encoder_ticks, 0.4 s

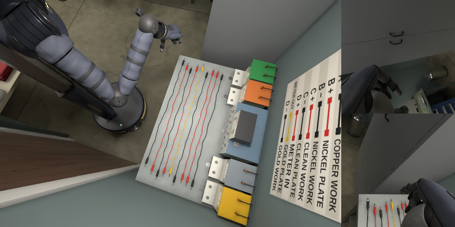R joints 8 33 0 121 29 -88 16, 487 -314 295, 0 0 -100, 100 0 0, 72, tips 15 -12 123, 15 106 124, 6 44 74, -10 40 66, -21 39 60. L joints 23 20 -26 133 -8 -92 -31, 525 212 416, 53 62 -57, -76 65 0, 11, tips 15 -28 125, 16 -64 125, 6 -44 74, -10 -40 66, -21 -39 60. Torso joints 902. Base. Camera 182 -764 975, 12 23 -97, 79 -61 -5
2137,2429,2052,3426,2377,1049,2233,72,15,-12,123,15,106,124,6,44,74,-10,40,66,-21,39,60,2306,2278,1751,3560,1958,996,1693,11,15,-28,125,16,-64,125,6,-44,74,-10,-40,66,-21,-39,60,902,0,0,2048

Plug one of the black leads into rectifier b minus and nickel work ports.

2137,2429,2053,3423,2380,1050,2232,72,15,-12,123,16,106,124,6,43,74,-10,41,66,-21,39,60,2308,2276,1748,3557,1955,996,1694,11,15,-28,125,15,-65,126,6,-44,74,-10,-40,67,-21,-39,60,902,31,-2,1956
